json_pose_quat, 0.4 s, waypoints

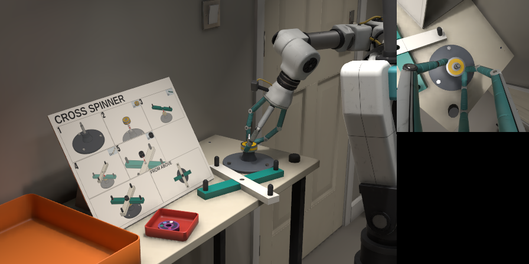R 467 -160 859, 45 11 -89, 28 -96 3, 31, tips 0 -48 199, 8 8 199, -3 6 198. Base. Camera -398 1278 1476, 56 -76 -33, -81 -59 -1
{"arm": {"position": [0.467, -0.160, 0.859], "rotation": [0.022, -0.960, -0.142, -0.239], "gripper": 0.031, "thumb": [0.000, -0.048, 0.199], "index": [0.008, 0.008, 0.199], "middle": [-0.003, 0.006, 0.198]}, "base": [0.000, 0.000, 0.000]}

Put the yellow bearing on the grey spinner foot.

{"arm": {"position": [0.467, -0.161, 0.866], "rotation": [0.019, -0.961, -0.143, -0.238], "gripper": 0.042, "thumb": [0.000, -0.055, 0.199], "index": [0.015, 0.011, 0.199], "middle": [-0.011, 0.009, 0.198]}}
